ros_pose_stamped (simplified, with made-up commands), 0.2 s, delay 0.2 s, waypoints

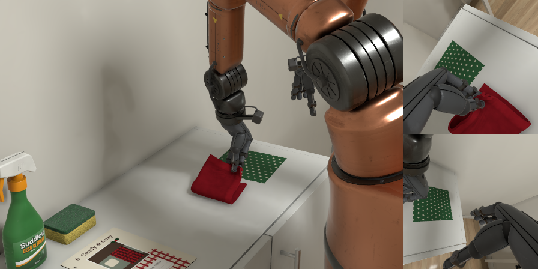R 455 67 199, 0 0 -100, 100 0 0, 81, tips 13 -10 103, 18 89 104, 3 90 105, -11 90 102. L 479 210 54, -26 25 -93, -66 65 36, 1, tips 13 -28 106, 19 -43 106, 4 -42 106, -11 -38 103. Camera -807 615 726, 89 -22 -40, -25 -97 0
right_pose: {position: {x: 0.4550, y: 0.0671, z: 0.1993}, orientation: {x: -0.708, y: -0.707, z: 0.000, w: 0.000}}
right_gripper: {position: 0.0806}
right_thumb: {thumb_x: 0.0125, thumb_y: -0.0103, thumb_z: 0.1033}
right_index: {index_x: 0.0178, index_y: 0.0890, index_z: 0.1043}
right_middle: {middle_x: 0.0033, middle_y: 0.0896, middle_z: 0.1053}
right_ring: {ring_x: -0.0106, ring_y: 0.0899, ring_z: 0.1022}
left_pose: {position: {x: 0.4788, y: 0.2104, z: 0.0539}, orientation: {x: 0.380, y: -0.906, z: -0.170, w: 0.074}}
left_gripper: {position: 0.0013}
left_thumb: {thumb_x: 0.0134, thumb_y: -0.0283, thumb_z: 0.1058}
left_index: {index_x: 0.0187, index_y: -0.0426, index_z: 0.1057}
left_middle: {middle_x: 0.0036, middle_y: -0.0419, middle_z: 0.1061}
left_ring: {ring_x: -0.0108, ring_y: -0.0384, ring_z: 0.1025}

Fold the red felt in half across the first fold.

right_pose: {position: {x: 0.4552, y: 0.0673, z: 0.2001}, orientation: {x: -0.708, y: -0.706, z: 0.000, w: 0.000}}
left_pose: {position: {x: 0.4831, y: 0.2095, z: 0.0503}, orientation: {x: 0.384, y: -0.913, z: -0.129, w: 0.055}}
left_gripper: {position: 0.0000}
left_thumb: {thumb_x: 0.0154, thumb_y: -0.0558, thumb_z: 0.0946}
left_index: {index_x: 0.0159, index_y: -0.0276, index_z: 0.0989}
left_middle: {middle_x: 0.0041, middle_y: -0.0348, middle_z: 0.1024}
left_ring: {ring_x: -0.0108, ring_y: -0.0389, ring_z: 0.1024}
